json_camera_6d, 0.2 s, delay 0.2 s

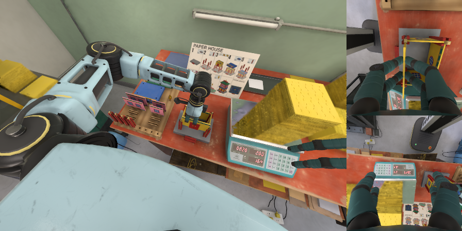R 361 110 269, 0 50 87, -98 -19 11, 112, tips 19 -66 131, 19 66 131, -19 66 131, -19 -66 131. L 90 18 572, -1 54 84, 30 -80 52, 0, tips 19 7 130, 19 -7 131, -19 -7 130, -19 6 130. Base. Head 25 60. Camera 1484, 0 -50 -87
{"right": {"position": [0.361, 0.110, 0.269], "rotation": [-0.221, 0.845, -0.487, -0.975, -0.192, 0.111], "gripper": 0.112, "thumb": [0.019, -0.066, 0.131], "index": [0.019, 0.066, 0.131], "middle": [-0.019, 0.066, 0.131], "ring": [-0.019, -0.066, 0.131]}, "left": {"position": [0.090, 0.018, 0.572], "rotation": [-0.953, -0.261, 0.153, 0.302, -0.801, 0.517], "gripper": 0.000, "thumb": [0.019, 0.007, 0.130], "index": [0.019, -0.007, 0.131], "middle": [-0.019, -0.007, 0.130], "ring": [-0.019, 0.006, 0.130]}, "base": [0.000, 0.000, 0.000], "head": [0.439, 1.047]}

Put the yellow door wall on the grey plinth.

{"right": {"position": [0.361, 0.110, 0.269], "rotation": [-0.221, 0.844, -0.488, -0.975, -0.191, 0.111], "gripper": 0.112, "thumb": [0.019, -0.066, 0.131], "index": [0.019, 0.066, 0.131], "middle": [-0.019, 0.066, 0.131], "ring": [-0.019, -0.066, 0.131]}, "left": {"position": [0.090, 0.042, 0.613], "rotation": [-0.953, -0.260, 0.155, 0.303, -0.803, 0.514], "gripper": 0.000, "thumb": [0.019, -0.011, 0.121], "index": [0.019, 0.022, 0.113], "middle": [-0.019, 0.022, 0.110], "ring": [-0.019, -0.023, 0.111]}, "base": [0.000, 0.000, 0.000], "head": [0.439, 1.047]}
